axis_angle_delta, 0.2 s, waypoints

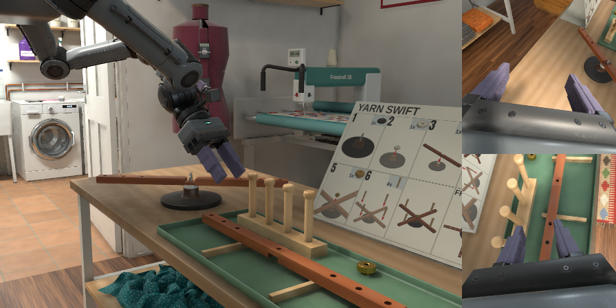R 290 -530 135, 21 -65 -73, -95 -30 0, 48. L 538 83 287, 40 -72 -56, -90 -43 -9, 94. Base. Camera -206 -1304 331, 54 83 -17, 84 -54 0

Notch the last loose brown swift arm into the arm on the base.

right position: -0.3 -5.2 -1.0; rotation: -0.07 0.02 -1.00 6.5
left position: 0.0 0.0 0.0
base: 0.0 0.0 0.0
